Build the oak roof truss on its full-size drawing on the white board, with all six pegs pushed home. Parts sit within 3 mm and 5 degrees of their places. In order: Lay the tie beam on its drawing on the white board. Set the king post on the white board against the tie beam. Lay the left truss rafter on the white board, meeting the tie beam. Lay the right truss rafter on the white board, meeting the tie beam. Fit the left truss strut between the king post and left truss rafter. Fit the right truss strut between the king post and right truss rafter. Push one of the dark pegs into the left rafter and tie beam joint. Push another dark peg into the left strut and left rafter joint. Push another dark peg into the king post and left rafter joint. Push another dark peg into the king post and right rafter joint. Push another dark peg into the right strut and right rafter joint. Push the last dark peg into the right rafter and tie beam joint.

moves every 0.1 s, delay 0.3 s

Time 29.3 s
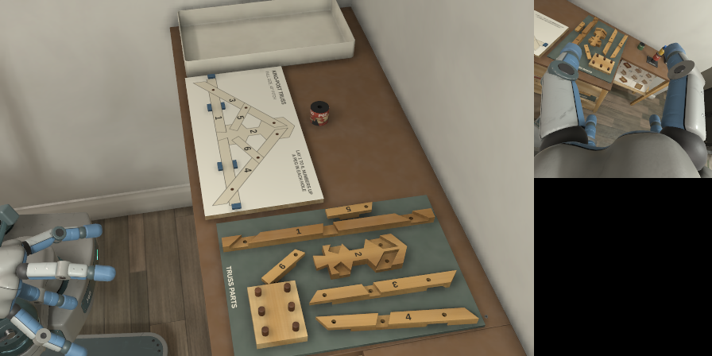C548 R424696377585551515500529404160t500407658i593500658m500593658r407500658e325710352

hold
R500497500
R500490500e500490500
R500482500e500482500
R500477500e500477500
R500476500e500476501
R500477500e500477500
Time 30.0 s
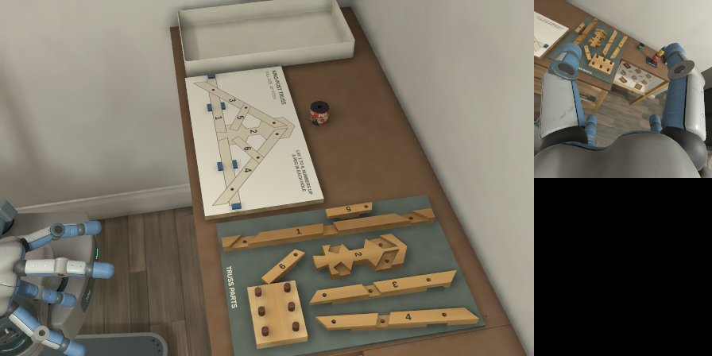C548 R424693377585551515500529404160t500407658i593500658m500593658r407500658e325708352

R500482501e499481498
R500491500
hold
hold
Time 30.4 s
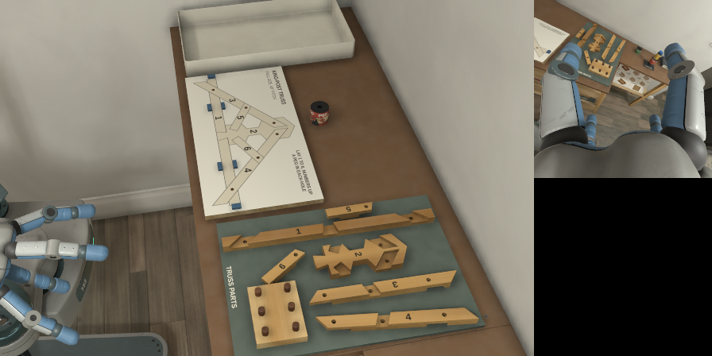C548 R424683377585551515500529404160t500407658i593500658m500593658r407500658e325698353

hold
hold
B503500500
B514500500
B529500500
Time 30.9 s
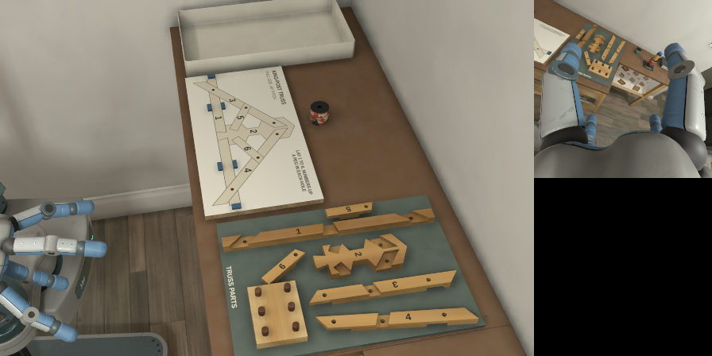C548 R424682377585551516500529404160t500407658i593500658m500593658r407500658e325696352

B540500500
B541500500
B533500500
B517500500
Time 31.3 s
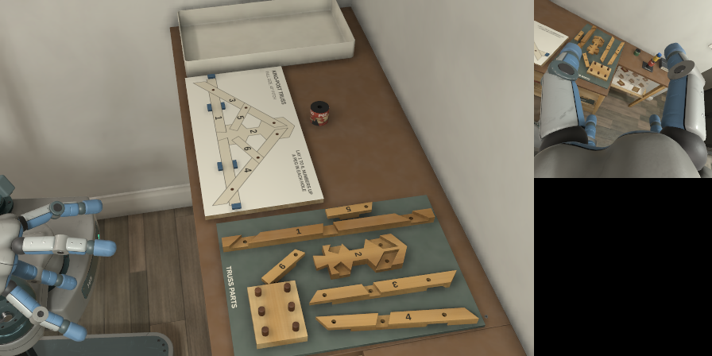C548 R429682377585551515500529404160t500407658i593500658m500593658r407500658e331696352

hold
hold
hold
hold
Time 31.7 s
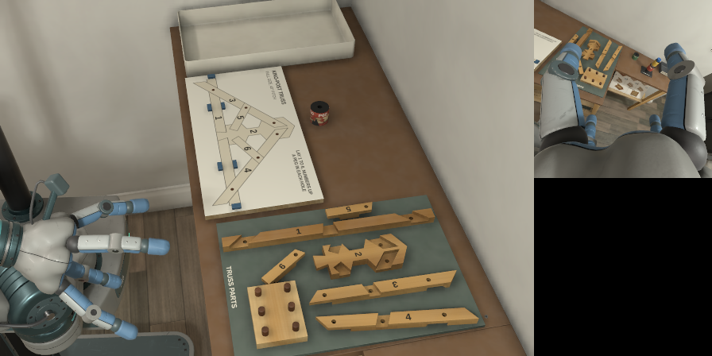C548 R445682378584551516500529404160t500407658i593500658m500593658r407500658e346696353

hold
hold
hold
R500500500481489497500t500502500i498500500m500498500r502500500
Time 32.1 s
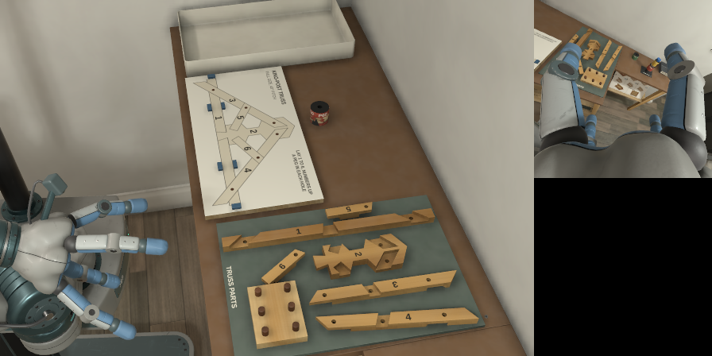C548 R444682378585551515500529404160t500407658i593500658m500593658r407500658e345696353

R501501501465479493500t500512500i488500500m500488500r512500500
R507504505470482493500e502506502
R513508510484491494500t500511500i489500500m500489500r511500500
R520512514489495495500t500511499i490500499m500490499r510500499
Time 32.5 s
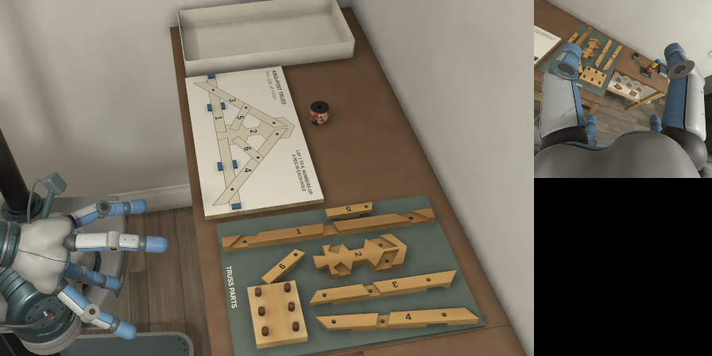C548 R443682378585551515506520402160t500407658i593500658m500593658r407500658e345695353

R522515517487495494500t500511500i489500500m500489500r511500500
R525516519484494495500t500511500i489500500m500489500r511500500
R526516520483493497500t500512500i489500500m500489500r511500500
R526516520483493500500t500512500i489500500m500489500r511500500
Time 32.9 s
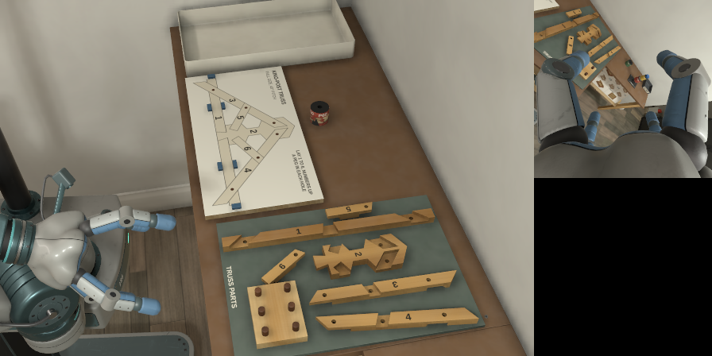C548 R447684380586549515523488403142t500420658i581500658m500581658r419500658e346698353

R526515520483493503500t500511500i489500500m500489500r511500500e519472502
R525515520484492505500t500512500i489500500m500489500r511500500e528471503
R524515520484492506500t500512500i489500500m500489500r511500500e530471506
R524514518484492507500t500512500i488500500m500488500r512500500e532472510
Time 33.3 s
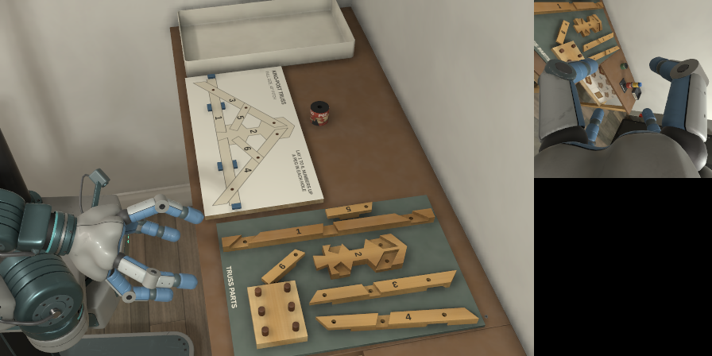C548 R459692389587548511532462413111t500437658i566500658m500566658r434500658e348693355

R523514519485492508500t500512500i488500500m500488500r512500500e537475511
R523514519486492508500t500512500i488500500m500488500r512500500e538478513
R522515518485492508500t500506500i487500500m500487500r513500500e538480515
R521514518485492508500t500504500i494500500m500494500r506500500
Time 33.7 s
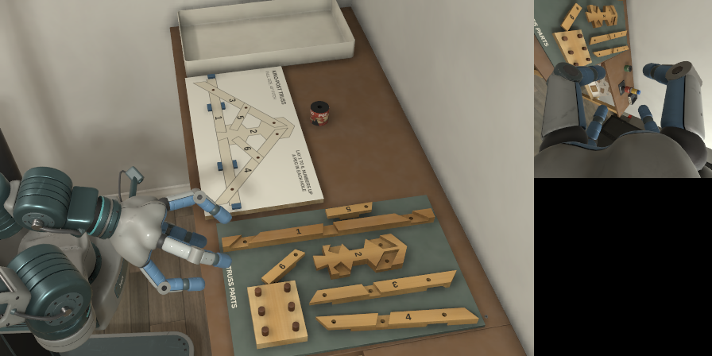C548 R469699397581558508545446429084t500451658i554500658m500554658r446500658e361681358

R522514519486492509500i494500500m500494500r506500500e529486532
R522514520486491509500t500504499i496500499m500496499r504500499e515481543
R521516520487490509500t500501500i498500500m500498500r502500500e514476543
R521517520487489508500i499500500m500499500r501500500
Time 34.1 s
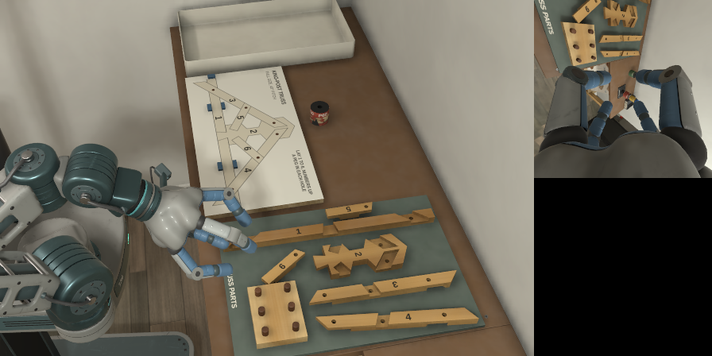C548 R479705405573569503560439448061t500461658i540500658m500540658r460500658e377673364

R522517519488488508500
R523516522489487507500
R522518524489487506500
R521519525490485505500
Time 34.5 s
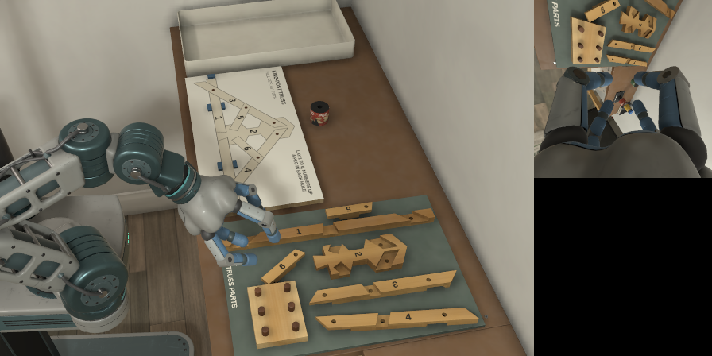C548 R487712413562578498574440469056t500463657i538500658m500538658r462500658e386664381

R521521526490484504500
R520522527491483502500
R520522529493483499500
R517522529494483498500
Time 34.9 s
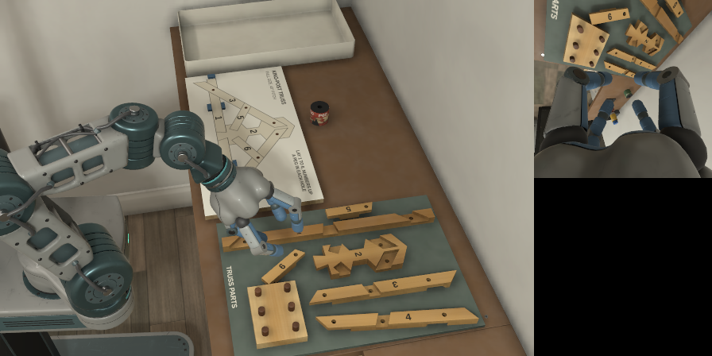C548 R497720423555584497583445495056t500463658i538500658m500538658r462500658e399657393

R514523530494482499500
R512522529494483504500
R510520526495485508500
R509518524495486511500
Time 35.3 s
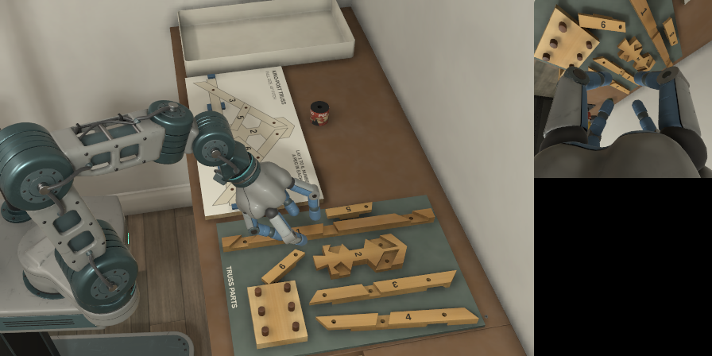C548 R505729435554584500582447522056t500463658i538500658m500538658r462500658e411654401

R508517522495487513500
R508518521495487513500
R507518521495487513500
R507519519495487513500
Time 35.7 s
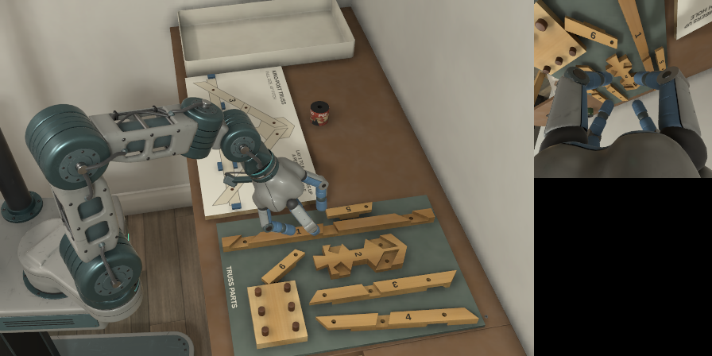C548 R510738446544589505579458545056t500463658i538500658m500538658r462500658e423654410

R507520519496487513500
R507521518496487513500
R506522516496487512500
R505522513497488511500
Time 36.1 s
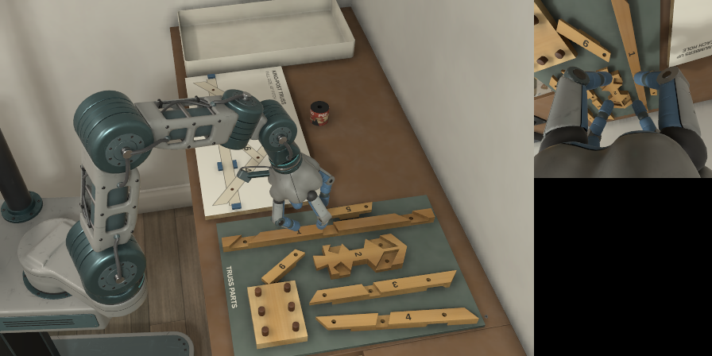C548 R512745454527596504576476560056t500463658i538500658m500538658r462500658e437656421

R504520509497490509500
R502517505498493506500
R501513503499495503500
R500508501500497501500
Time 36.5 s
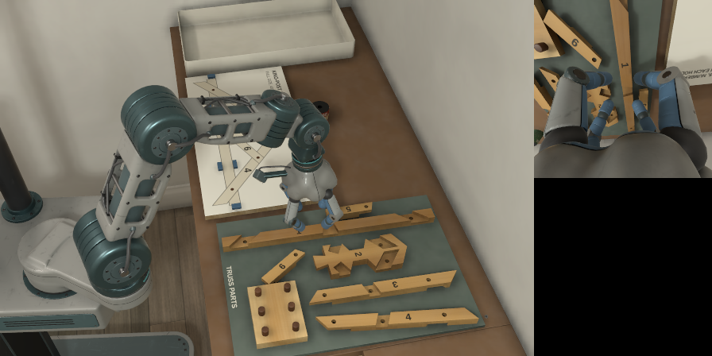C548 R514754461508600502566493575056t500463658i538500658m500538658r462500658e452662430

R500505500
R500503500
R500502500
hold
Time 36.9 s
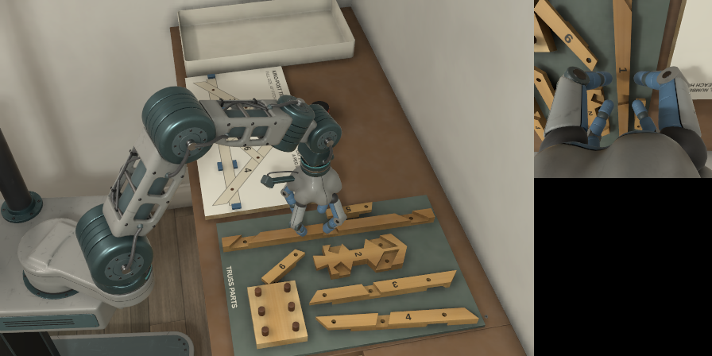C548 R515761463500600499558500581056t500463658i538500658m500538658r462500658e457665433

hold
hold
R499506500
R498512500
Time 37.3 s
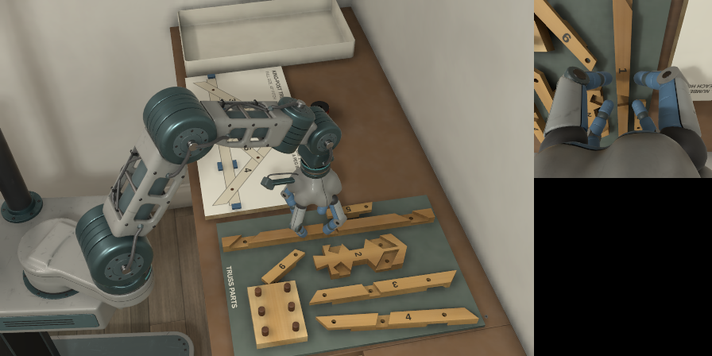C548 R515762463500600500558500581056t500463658i538500658m500538658r462500658e457666433

R498515500
R499514500
R500512500
R500509499t500501500i498500500m500498500r502500500
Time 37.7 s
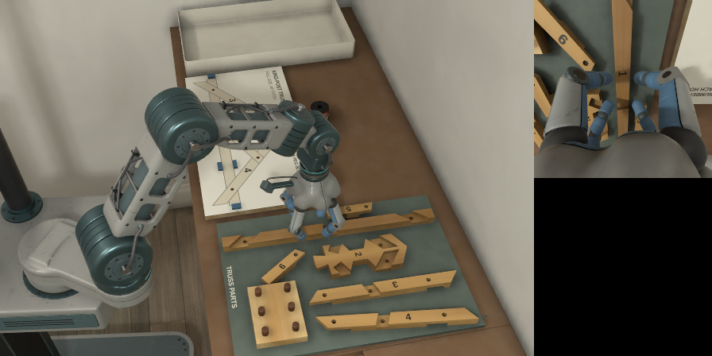C548 R514766463500600500558500581056t500463658i538500658m500538658r462500658e458666434

R500506499t500504499i493500498m500493498r507500498
R500503500t500501500i499500500m500499500r501500500
Rt500501500i499500500m500499500r501500500
hold
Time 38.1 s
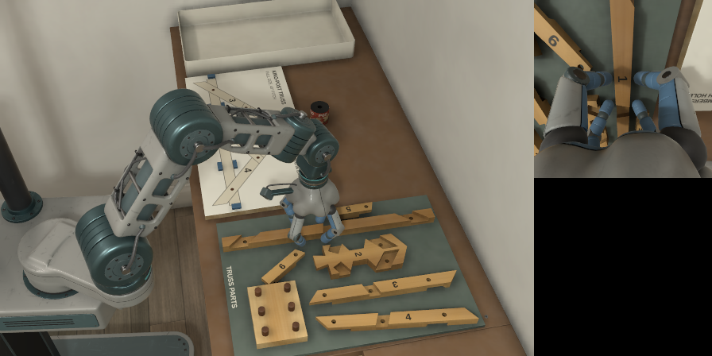C548 R514770463500600500558500581055t500463658i537500658m500537658r463500658e460668434

R500500500t500506500i495500500m500495500r505500500
Rt500512500i488500500m500488500r512500500
Rt500512500i488500500m500488500r512500500
Rt500501499i497500499m500497499r503500499
Rt500507495i486500493m500486493r513500493
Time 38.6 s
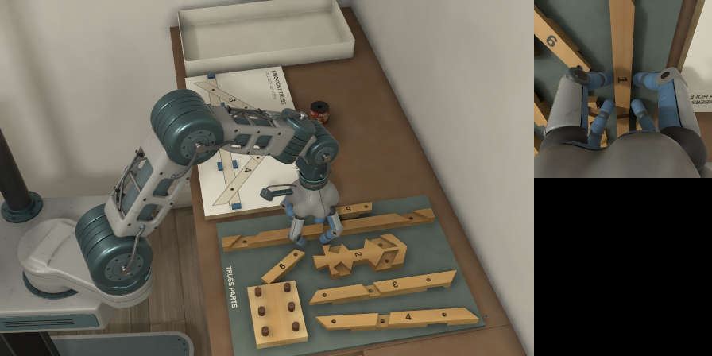C548 R514771463500600500558500581051t500465657i535500657m500535657r465500657e460668435

Rt500515490i475500485m500475485r524500485
Rt500519490i471500483m500471483r528500484
R500497500i472500484m500472484r528500485
R500494500
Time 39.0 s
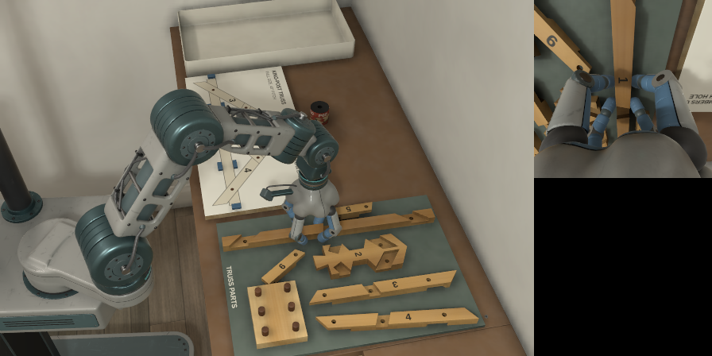C548 R514771463500600500558500581040t500471658i530500658m500530658r471500658e460668435

R500490500
R500486500
R500481500
R500480500
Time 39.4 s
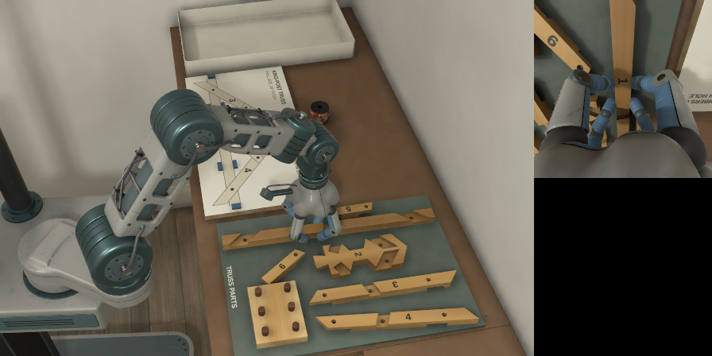C548 R514770463500600500558500581036t500473656i527500656m500527656r473500656e460668435

R500483500
R500488500
R500493500
hold
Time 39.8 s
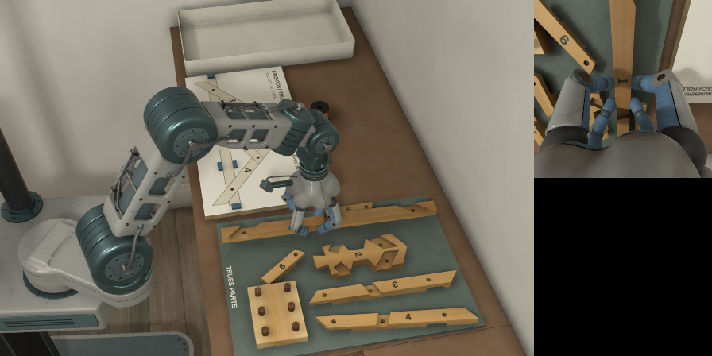C548 R514763463500600500558500581036t500473656i527500656m500527656r473500656e457665433

hold
R496495506500504500500
R491489514500508500500
R484489526500513500500e491497507
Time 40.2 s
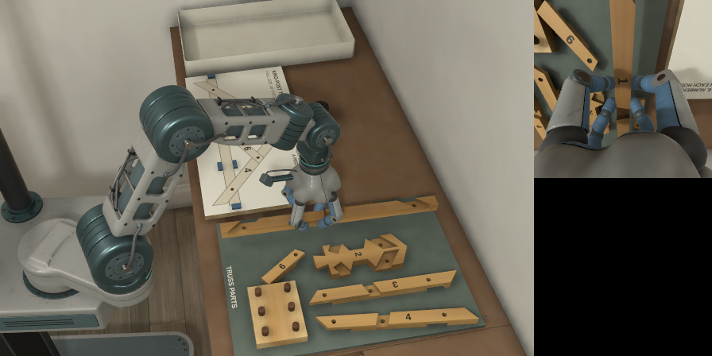C548 R514760463500600500558500581036t500473656i527500656m500527656r473500656e456664433

R479492534500517500500
R476495537500519500500
R475496540500519500500
R474497541501518500500
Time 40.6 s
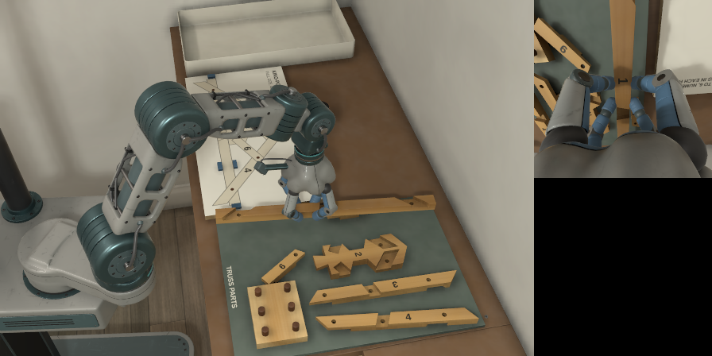C548 R511757469500600500567500575036t500473656i527500656m500527656r473500656e454663435

R474498541501518500500
R475499539500519500500
R476499538500519500500
R476500538500519500500
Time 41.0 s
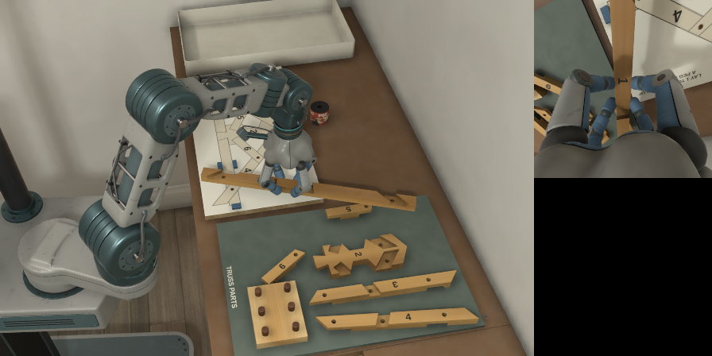C548 R500755486500600500585500553036t500473655i527500656m500527656r473500656e450662442

R476499539500519501500
R476499539499519502500
R477500538499519502500
R476500538499519502500
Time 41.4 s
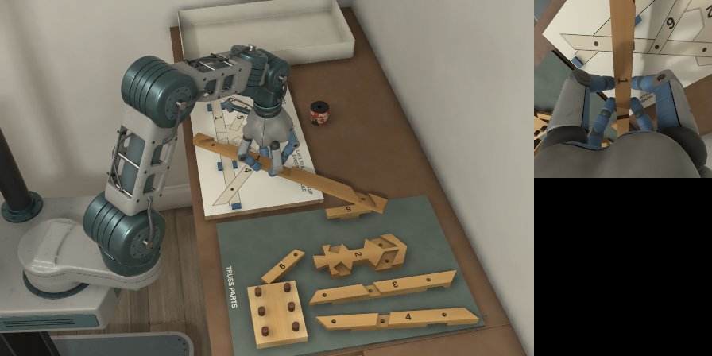C548 R490755502500600500596500528036t500473655i527500656m500527656r473500656e447662451

R475500539499519503500
R475500539499518503500t500516493i472499485m500472484r527499485
R476501539498518502500
R476502539498519502500
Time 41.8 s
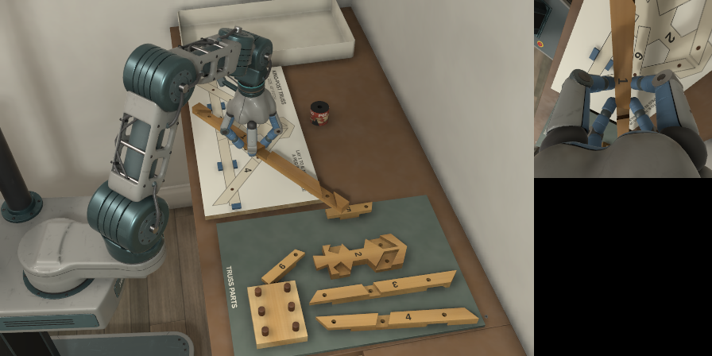C548 R480755519497600499600503500036t500473655i527500656m500527656r473500656e446663463

R476503539498519502500
R477505538498519502500
R477508536498518501500e496514530
R481512530498516501500
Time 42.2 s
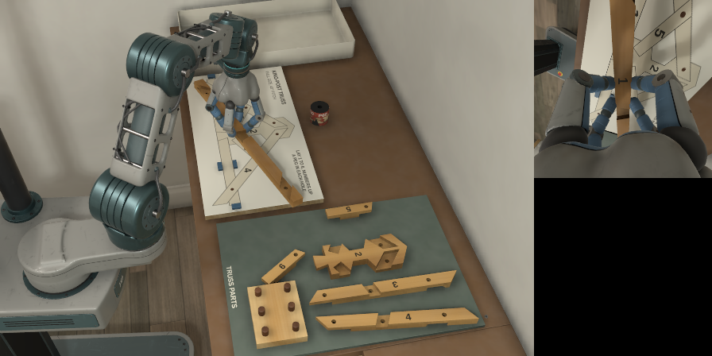C548 R469756535492600497596507473036t500473656i527500656m500527656r473500656e445666476

R486514521499512500500
R493513511500507500500
R498511503500503500500
R501507500
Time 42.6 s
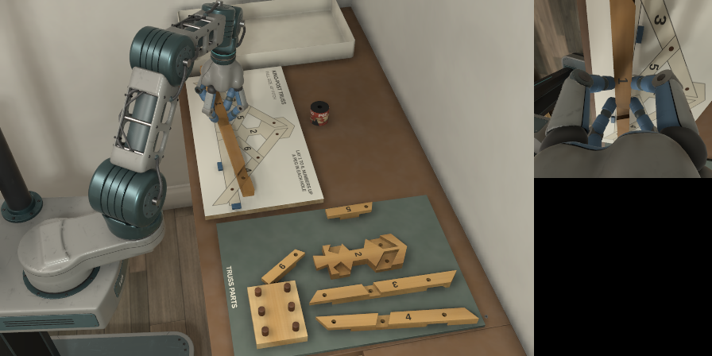C548 R460759550489599496586507449036t500473656i527500656m500527656r473500656e443672489

R500505499
hold
R500501499
hold
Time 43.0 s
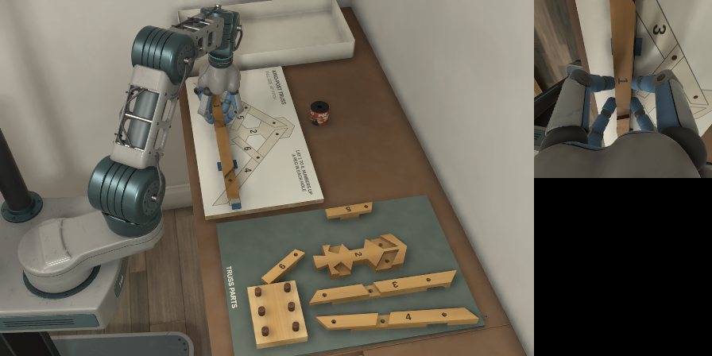C548 R458764553489599496582507443036t500473656i527500656m500527656r473500656e443674492

R500501500
hold
Ri472499484r527499485
Ri472499484r527499485
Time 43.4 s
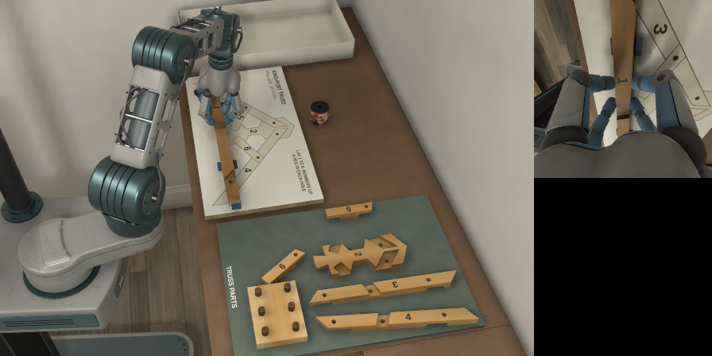C548 R458765553489599497582507443036t500473656i527500656m500527656r473500656e443674492

Ri472499484r527499485
Ri472499485r528499485
R500500500i472499485r528499485
R501503500500501500500i472499485r527499485
R501504500i472499485r527499485
R501504500i472499484r527499485
R502502500i472499484r528499485
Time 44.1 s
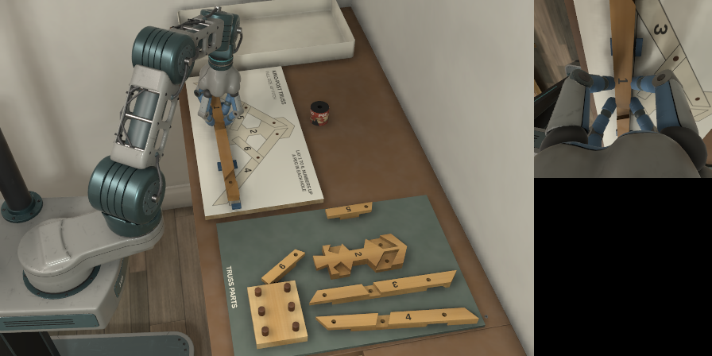C548 R458765553489599497582507444036t500473656i527500656m500527656r473500656e443674492

R503501500i472499484r528499485
R502501500500500499500i472498484r528498485
R500502500500500496500i472498484r528498485
R498502500501500493500i472498485m500471484r528498485
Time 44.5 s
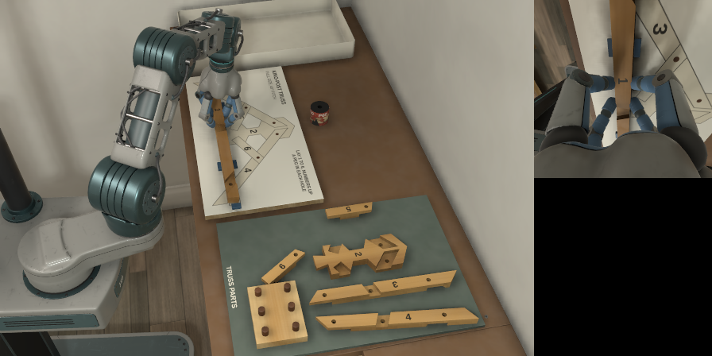C548 R459767554489599497582507443036t500473656i527500656m500527656r473500656e444675493

R497503499502500492500i472498485r528498485
R498502499501500493500i472498485r528498485
R499501500500500496500i472498485r528498485
Ri472498485r528498485
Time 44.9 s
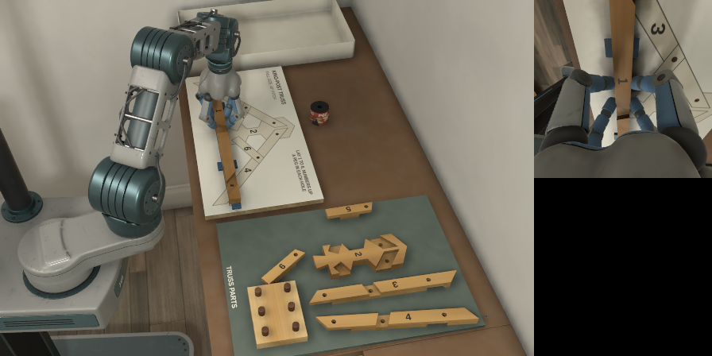C548 R459768554494600498582503443036t500473656i527500656m500527656r473500656e442674493

Ri472498485r528498485
Ri472498485r528498485
R500500500t500512495i479499489m500478488r521499489
Rt500504499i492499497m500492497r507499497
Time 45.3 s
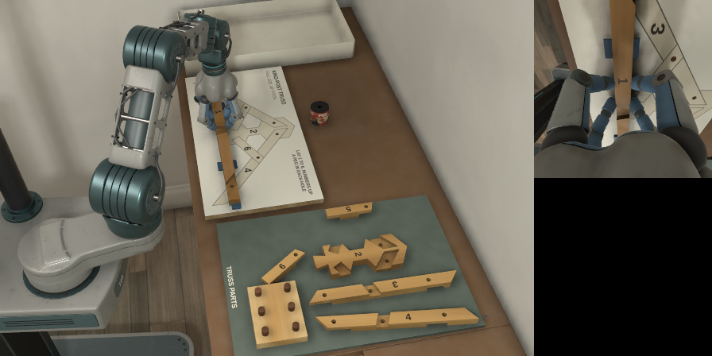C548 R459769554500600499582499443036t500473656i527500656m500527656r473500656e439673492

Rt500499500i501500500m500501500r499500500
Rt500497500i503500500m500503500r497500500
Rt500495500i505500500m500505500r496500500
hold
Rr498500500
Ri502500500m500502500r498500500
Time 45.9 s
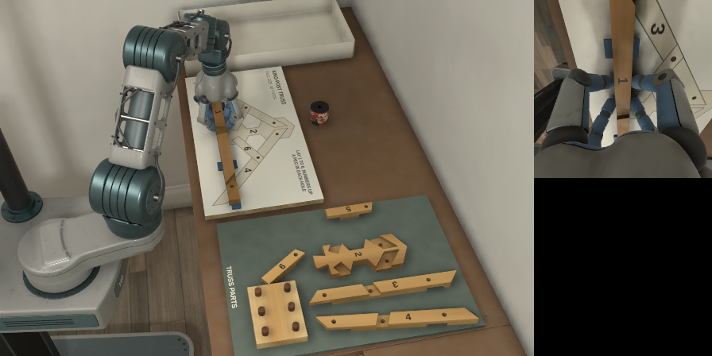C548 R459769554500600499582499443042t500470656i530500656m500530657r470500656e439673492

Rt500498501i502500501m500503501r497500501
Rt500498501i503500501r497500501
Rt500497501i503500501r497500501
Rm500502500
Rr498500500
Rm500501500
R500497499i501500500
R500492499
R500485500
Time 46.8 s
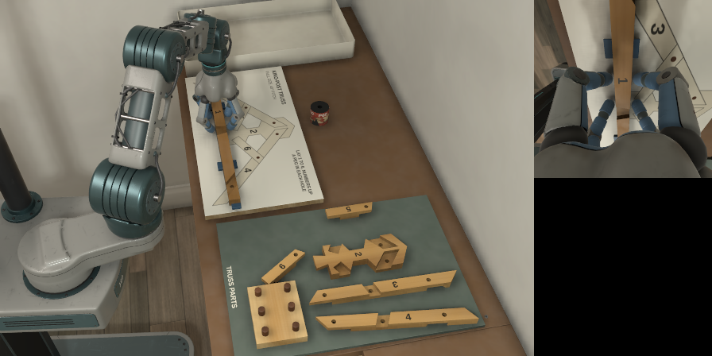C548 R459769554500600499582499443054t500464657i536500657m500536657r464500657e439673492

R500479500
R500478500
R500482500
R500489500500500500500
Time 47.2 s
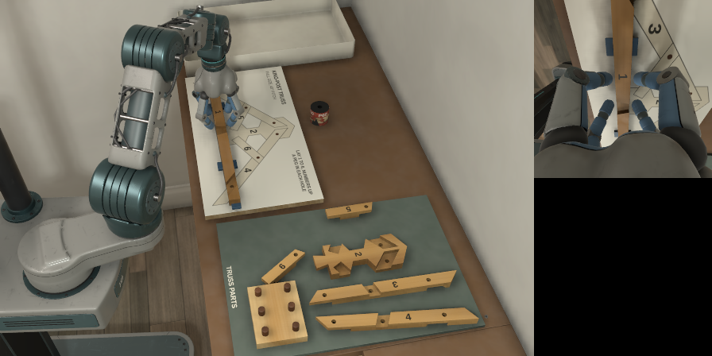C548 R459765553500600499582499443054t500464657i537500657m500537657r463500657e438672491

R500495500
hold
hold
hold
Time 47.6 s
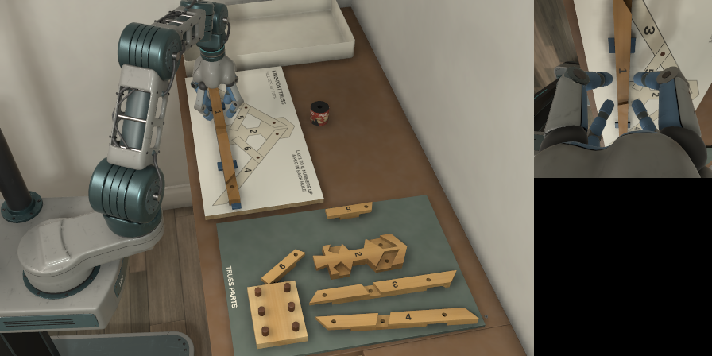C548 R459758554500600499582499443054t500464657i537500657m500537657r463500657e438670489

Rt500497501i505500502m500503501r495500502
Rt500483504i522500504m500517504r478500504
Rt500467505i559500498m500536505r445500500
Rt500455501i570500488m500549500r431500490
Rt500459496i561500482r438500482
Ri534500485m500527495r459500479
Rt500488497i516500489r479500485
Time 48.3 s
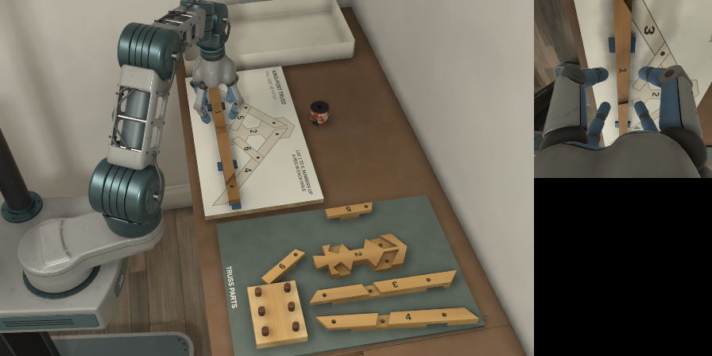C548 R459758553500600499582499443083t500448661i557500662m500550661r444500662e438670489

Ri511500491m500507498r489500491
Ri507500494
R500495499502501499500t500512500i506500495m500489500r497500497
R502488497505502497500m500489500
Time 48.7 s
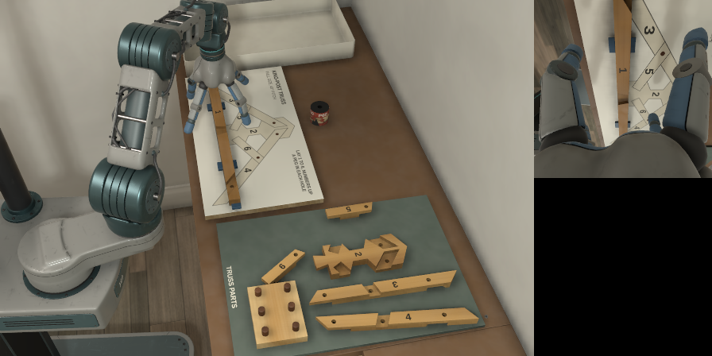C548 R459758553500600499582499443160t500409658i615500646m500589659r384500645e438670489

R505481491509503495500t500510499m500489499
R510478483512504493500t500510499m500491499
R515479477514505491500t500511500m500490500
R519483473514505490500t500512500m500488500
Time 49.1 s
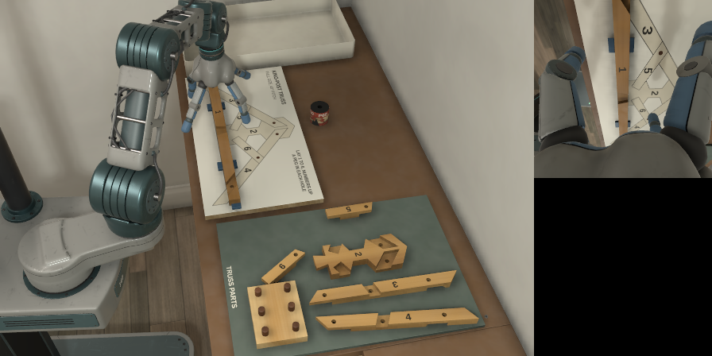C548 R459756553502600502581499442150t500416658i623500639m500585658r376500638e437668486

R520487471514506489500t500512500m500488500
R520491470514506489500t500512500m500489500
R521494468513506488500t500512500m500489500
R524496466512506488500t500512500m500488500
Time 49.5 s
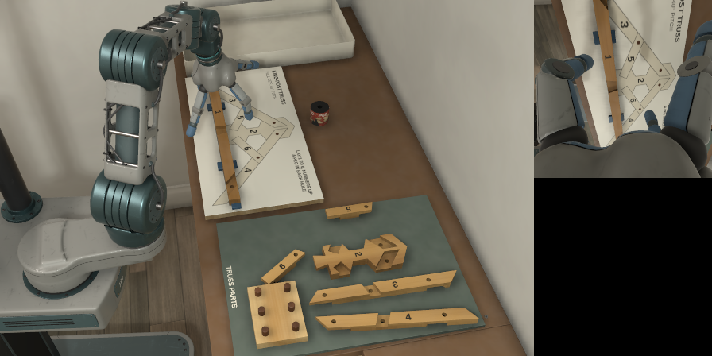C548 R465748545515597521577501437127t500428658i624500638m500574658r376500638e434660467

R527497464509507490500t500512500m500489500
R530497460504508494500t500512500m500488500
R532498458500509497500t500512500m500488500
R533499457499509498500t500512500m500488500
